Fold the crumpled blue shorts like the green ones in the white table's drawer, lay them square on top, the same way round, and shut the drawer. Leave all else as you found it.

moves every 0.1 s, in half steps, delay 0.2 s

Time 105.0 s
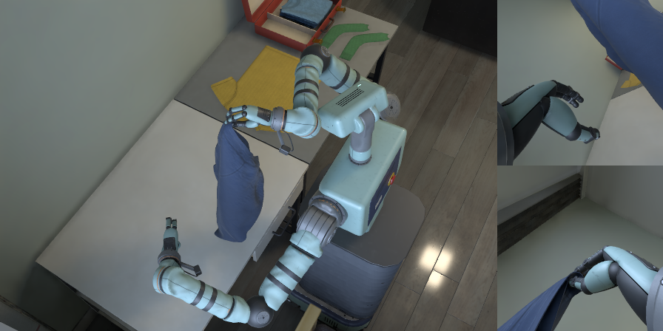C559 R473782456412547510453412505000t515533604i518545606m504540602e537797523 L425864411491582557512557419053t513493605i518428605m503428605e489879355

hold
hold
hold
hold
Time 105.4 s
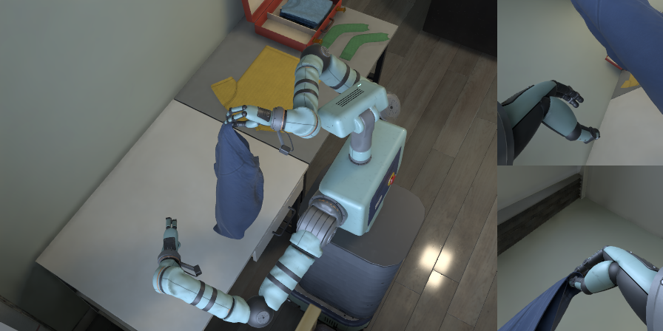C559 R473782456412547510453412505000t515533604i518545606m504540602e537797523 L425864411491582557512557419053t513493605i518428605m503428605e489879355

hold
hold
hold
hold
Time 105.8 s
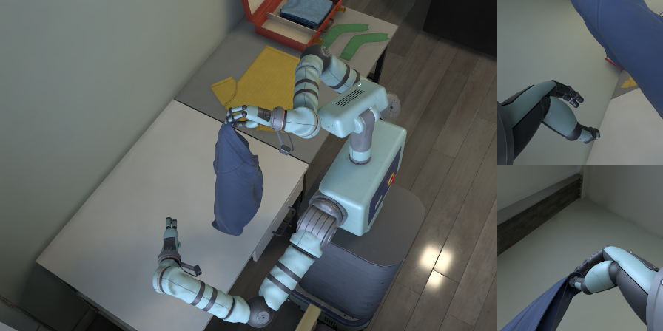C559 R473782456412547510453412505000t515533604i518545606m504540602e537797523 L425864411491582557512557419053t513493605i518428605m503428605e489879355

hold
hold
hold
hold
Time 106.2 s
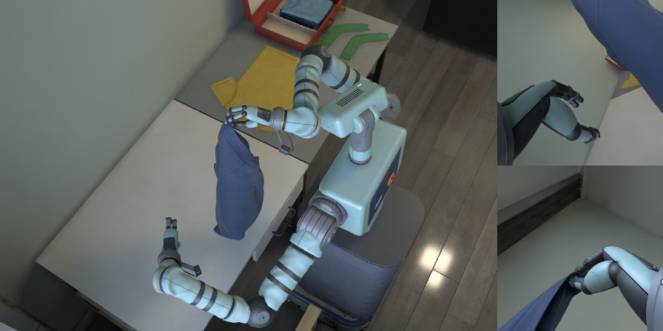C559 R473782456412547510453412505000t515533604i518545606m504540602e537797523 L425864411491582557512557419053t513493605i518428605m503428605e489879355

hold
hold
hold
hold
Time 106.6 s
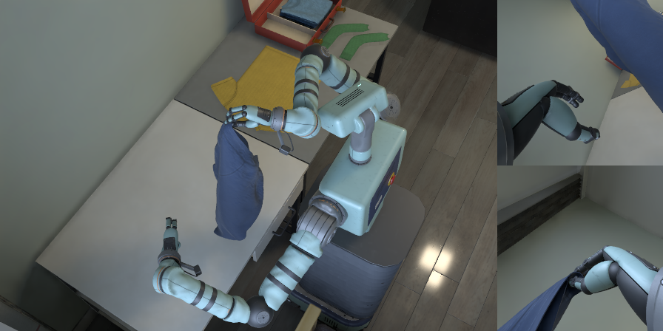C559 R473782456412547510453412505000t515533604i518545606m504540602e537797523 L425864411491582557512557419053t513493605i518428605m503428605e489879355

hold
hold
hold
hold
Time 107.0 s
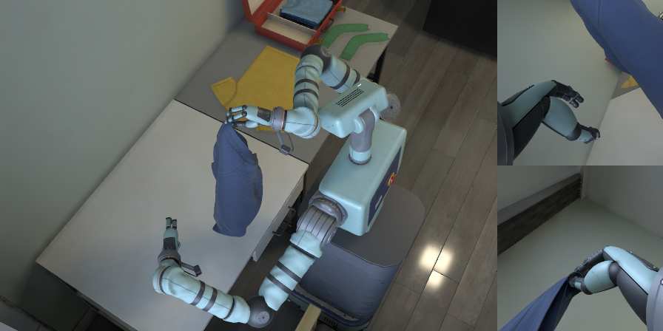C559 R473782456412547510453412505000t515533604i518545606m504540602e537797523 L425864411491582557512557419053t513493605i518428605m503428605e489879355

hold
hold
hold
hold
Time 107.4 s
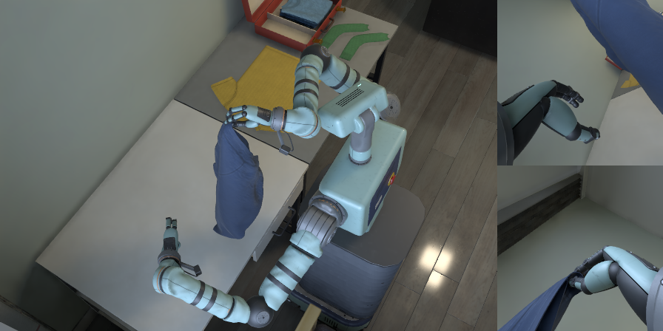C559 R473782456412547510453412505000t515533604i518545606m504540602e537797523 L425864411491582557512557419053t513493605i518428605m503428605e489879355

hold
hold
hold
hold
